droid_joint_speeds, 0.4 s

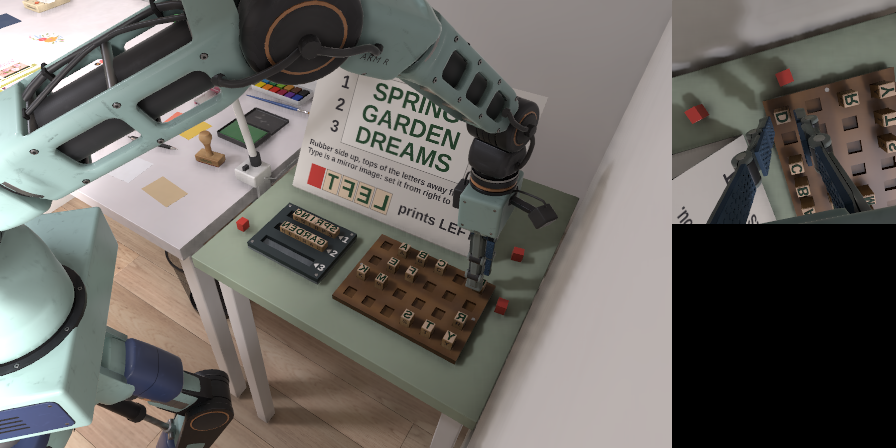R joints 1 59 18 74 -29 48 -107, 647 80 54, 7 -9 -99, -71 -70 1, 28. Torso joints 355. Base. Camera 316 -364 673, 14 69 -71, 98 -21 -1

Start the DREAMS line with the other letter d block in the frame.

[-0.01, 0.05, -0.01, -0.03, -0.01, -0.03, 0.01, 0.80, 0.000, 0.000, 0.000, 0.000]
